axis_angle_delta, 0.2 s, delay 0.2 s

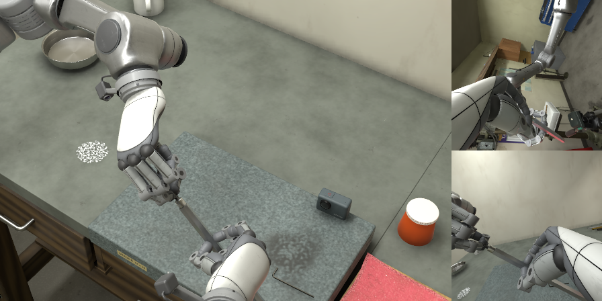R 663 -118 286, -26 76 -59, 86 46 21, 0, tips 18 41 123, 19 62 124, 7 49 67, -11 46 60. L 618 -74 351, 51 -46 -73, 47 86 -22, 0, tips 18 -43 122, 20 -58 123, 7 -47 74, -11 -45 65. Camera 565 -689 1092, 14 67 -73, 98 -18 2

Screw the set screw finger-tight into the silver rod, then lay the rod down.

right position: 0.0 0.0 0.1; rotation: 0.42 -0.83 0.37 0.1; thumb: -0.2 3.0 -1.8; index: 0.5 -2.6 -1.7; middle: 0.0 0.0 0.0; ring: 0.0 0.0 0.0
left position: 0.0 -0.2 -0.1; rotation: 0.51 -0.47 -0.73 37.8; thumb: 0.0 -0.4 -0.1; index: 0.0 0.3 -0.1; middle: 0.0 0.0 0.0
